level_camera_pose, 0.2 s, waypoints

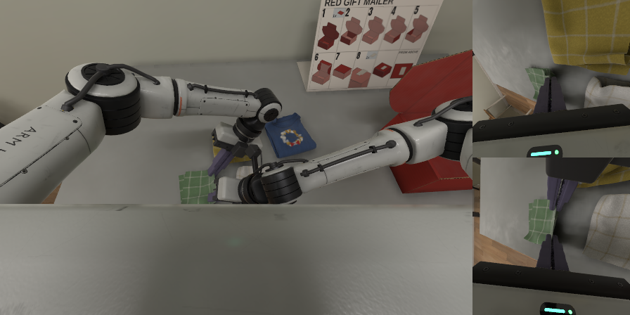R -66 537 154, -57 81 14, 82 57 5, 3. L -71 535 236, -53 80 -29, 82 57 5, 3. Base. Head 0 62. Camera 565, 0 88 47, 100 0 0
R484634289443581514582557505003 L482634309447580471582557505003 B500500500 E500500

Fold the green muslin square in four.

R484634289445582514583555505018 L482633309448581471583555505018
